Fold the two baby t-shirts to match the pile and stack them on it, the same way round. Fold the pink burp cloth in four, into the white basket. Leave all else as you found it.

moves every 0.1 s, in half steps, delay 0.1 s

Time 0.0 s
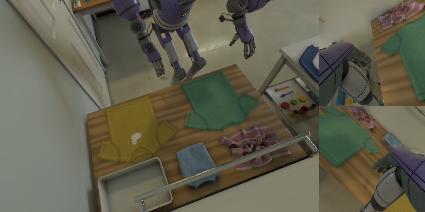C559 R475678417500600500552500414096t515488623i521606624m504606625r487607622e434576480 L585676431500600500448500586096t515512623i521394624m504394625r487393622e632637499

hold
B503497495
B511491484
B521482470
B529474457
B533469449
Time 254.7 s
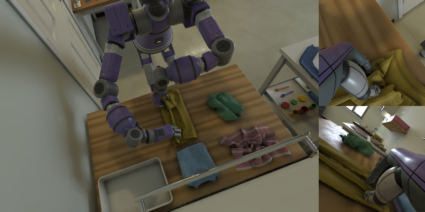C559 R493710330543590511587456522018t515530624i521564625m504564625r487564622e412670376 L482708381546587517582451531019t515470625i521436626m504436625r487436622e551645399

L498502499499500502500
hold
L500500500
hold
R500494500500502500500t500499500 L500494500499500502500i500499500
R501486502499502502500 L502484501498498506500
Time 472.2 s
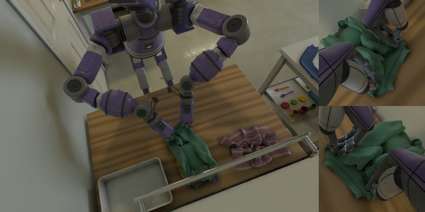C559 R485710330500600500579500439000t510551619i519548623m503555625r488549622e394643360 L507709344499600497503503600000t515459624i521446625m504447625r488446622e563623405

R500490500t507519490 L509494513491524502500t500503500i500497500m500497500r500497500
L507496511493520502500t500507500i500493500m500493500r500493500
Rm501490495r500502500 Lt500510500i500490500m500491500r500491500
L499500502m500491500r500491500
Lt500506500
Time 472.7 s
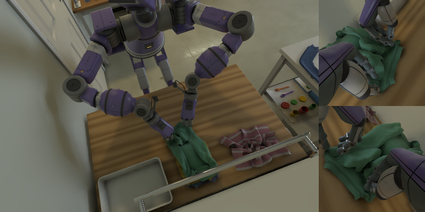C559 R485709330500600500579500439000t512552619i521545622m503556625r488549622e394642360 L508708347498600491519510598017t515469624i521437626m504437625r488436622e568623410

Rt505513493i499493497m501492496
Rt504508496i500496499m501494498 Lt500499500i500501500m500501500r500501500
R498500499498496499500t504504498i500498500m501495498r500501500
R496498499499492498500t502494501i500505501m500498499r500504500 L502500501t500499500i500501500m500501500r500501500
R494496500497488495500t501484504i500512503m500504500r500508500 L504500501498502499500r500499500
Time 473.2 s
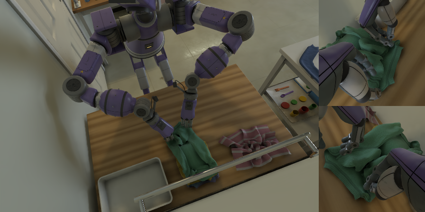C559 R485709330500600499580499440000t512550620i523547624m504556626r488551622e393642360 L508708347498600491519509598026t515474624i521433625m504433625r488432622e568623411

R494496500495482494500t501486503i500510502m500502500r500505500 L504500501t500502500i500498500m500498500r500498500
R491496502496478493500t501483503i501512502m500507500r500508500 L504500501498502499500
R490494499496476493500t501494501i500504500m500502500r500503500 L506498502498502501500t500502500i500498500m500498500r500498500
R490494499496476493500t501492501i499508500m500507500r500507500 L505498504498502501500
R492494498496478493500t501497501i499504500m500502500r500503500 L504500501498502499500t500501500i500499500m500499500
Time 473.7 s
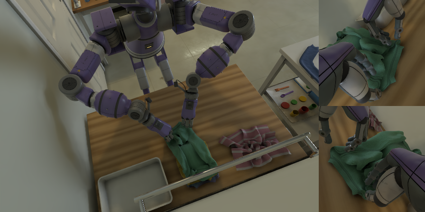C559 R483707330506600497589493454012t513533623i523560626m504561626r488561621e389642362 L509707347498599489520511597030t515476624i521431626m504431625r488430622e570624412

R494496498498484493500t501492501i499508500m500507500r500508500 L502500501
R494498498499488496500t501493501i499507500m500507500r500507500 L502500501500502500500
R496500499499494498500r500506500
hold
hold
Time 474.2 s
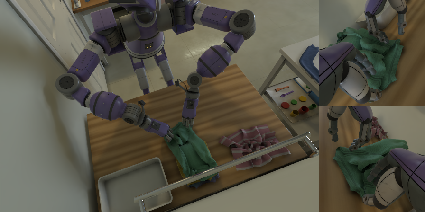C559 R482706329512599495594488467030t515524624i521570626m504570626r488570621e386641363 L510707347497599488522512597032t515476624i521430626m504430625r488429622e571624413

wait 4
R499500502
hold
R499502502
hold
hold
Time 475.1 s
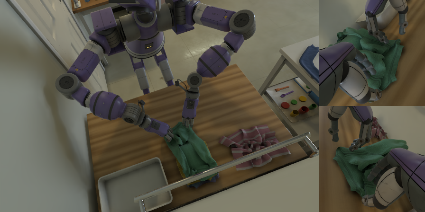C559 R481707330512599495593487467032t515524624i521570626m504571626r488571622e386641363 L510707347497599488522512597032t515476624i521430626m504430625r488429622e571624413

R500504500 L500504500
R500508500502500501500 L500508500
R501510498 L501508498
R501508498 L501508498
R500508500 L500508500
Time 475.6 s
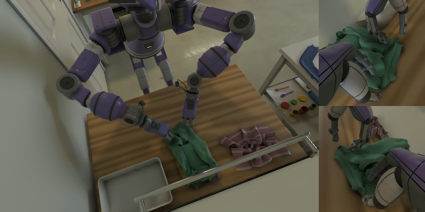C559 R482708330511599496594488467032t515524624i521570626m504571626r488571622e386642363 L510709347497599488522512597032t515476624i521430626m504430625r488429622e571625413

R500510500 L500508500
R501510498 L501508498
R501508498 L501508498
R500506500
hold
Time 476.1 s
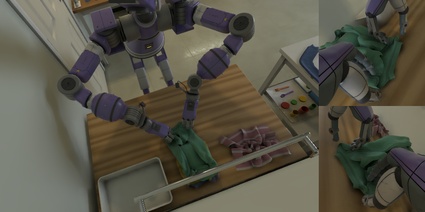C559 R482710329511599496593488467032t515524624i521570626m504571626r488571622e387643363 L510711347497599488522512597032t515476624i521430626m504430625r488429622e571627412

hold
hold
L500502500
R501504498 L500504500
R502506499 L500506500
R502508501 L500506500
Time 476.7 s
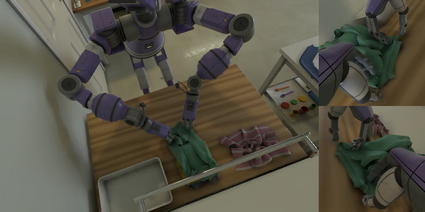C559 R482711329511599496593488467032t515524624i521570626m504571626r488571622e387643363 L510711347497599488522512597032t515476624i521430626m504430625r488429622e571627412

R500508500 L500508500
R500508500 L500508500
R502506501 L499508498
R502508501 L501508498
Rt501502500i500498500m500498500r500499500 Lt501497500i500502500m500501500r500505500
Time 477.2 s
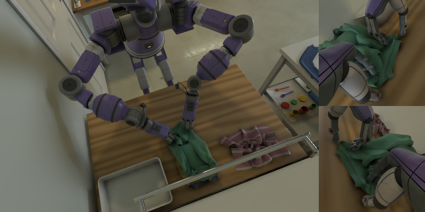C559 R482712329511599496593488467033t514523624i521570626m504571626r488571622e388644363 L510712347497599488522512597032t514477624i521430626m504430625r488429622e570629412

L501508498t502492499i500505499m500502500r500506500
R502508499t501503499i500497499r500495500 Lt502484497i500509498m500504499
Rt501511498i500494498m500497499r500493500 L501506496t503474492i499514496m501507498r500503500
Rt502518496i499491497m500496498 Lt502479493m501507498r500503500
Rt502523494i499488497m500494498 L501504498t500495499i500504500m500504500r500503500
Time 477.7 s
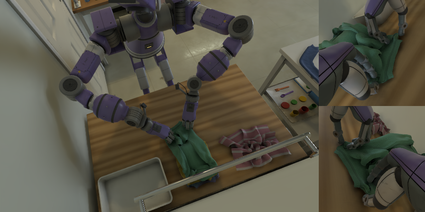C559 R482713329511599496594488467019t515532623i521564624m504567625r488564622e388644362 L510713346497599488522512597003t517457619i520441623m504436624r488436622e570629412

Rt502515496i500492499 L500504500t499505503i500499501m500501501r500503500
Rt500504499i500497500r500498500 L500504500t499507503r500503500
R500504500t500497502m500499501r500497500 L500506500i500498501r500504500
R500506500t499495502i500500501r500496500 Lt500505502m500501501
R500506500t499494502i500501501 L499506502500500500500m500500501
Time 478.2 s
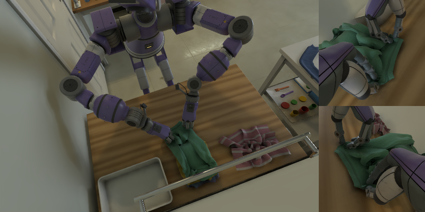C559 R482713329512599496593488467005t516541621i521558623m504563624r488561622e388645362 L510713346497599488522512597008t516463622i521441624m504438624r488441622e570629412

R500508500t499495502r500497500 L499508502t500504501i500497501
Lr500501500
Rt500496501i500503501
Lt500504501
Rt499494501i500505501m500502501r500503500 L500508500t500506501i500496501m500498500r500496500
R500508500t499492502i501506501m500503501r500507500 Lt500507502i501495502m500497501r500493500
Rt499491502i501507501r500508500 Lt500508502i501495501r500492500
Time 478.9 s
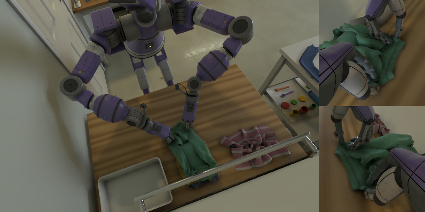C559 R483713329512599496593487467010t516537622i520560624m504563624r488559622e388645362 L510713346497599487522513597011t515465623i520439624m504437624r488441622e570630412

Rt500490502i501506501m500503501 Lt500508502i500495501m500497501
Rt500489502i500505501 Lt499509502i500495501
Ri500502501m500500501r500499500 Li500498501m499499501r500501500
R498510499t500497501i500499500r500495500 Lt499509502
Rt500504500i500496499m500498500 L500508500t499510502m499501500
R498510499t501510498i500493498m500497499r500496500 Lt499510502m500501500
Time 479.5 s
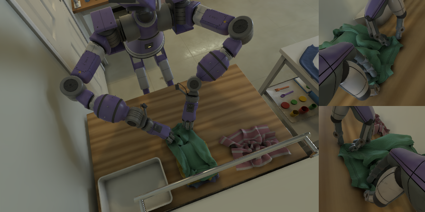C559 R483713329512599496593487467017t516533623i521565625m504565625r487564622e388645362 L510713346497599487522513597017t515467623i521435626m504435625r488435622e570630412

R498508499t502518494i499490497m500495498 Lt500503501i500502499r500504500
R501508498t502519493i499489497m501494498r500498500 Lt501495499i500506498m501502499r500506500
Rt502518492i499489496m501494498r500498500 L502510501t501487496i500510497m501504498
R500506500t502515493 Lt503477491i499514495m500507497
R501508498t501514494m500495499r500498500 L501506498t503474488i499515494m500508497
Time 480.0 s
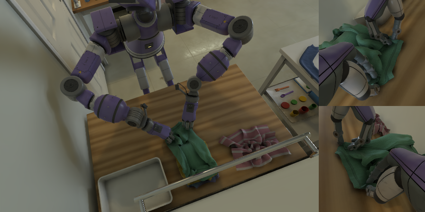C559 R483713329512599496593487467001t516544621i520559624m504561624r488559622e389645362 L510713345497599488522513597005t516460622i521442624m504439624r488441622e570630411

Rt501511495i500491497m500496499 Lt502481491r500501500
Rt501509497i500492498 L502506501t502483492i500512496
Rt500506498i500494499m500498500r500499500 Lt502485494i500511497m500504500r500502500
Rt500503499i500495499 L500508500t501489496i499509498m500503500
Rt500501500i500497499r500498500 Lt500492497i499507498r500502500
Rt500504499i500496499 Lt500492498i499507498r500503500
R500510500t500506498i500495498 Lt500495498i500506498m500502500
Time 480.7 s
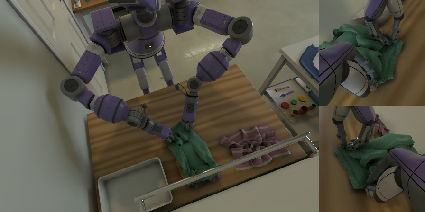C559 R483713329512599496593487467001t516542622i521558624m504559624r488556622e389645362 L509713345497599487522513597000t516458622i521443624m504443624r488445622e570630411

Rt501514495i500491497m500496499 L502508501t501488496i500509497m500503499
Rt502519491i499488495m500494498 L501508498t501487495i500510497m500504499
R500508500t503522489i499485494m500493498 Lt502478490i499515494m501506498
Rt503523488 L501510498t503476488i499516493m501507497
R502510499t503523488i499484493m500492497r500499500 L501508498t503475487i499517492m501507497r500501500
Rt503524488i499483493
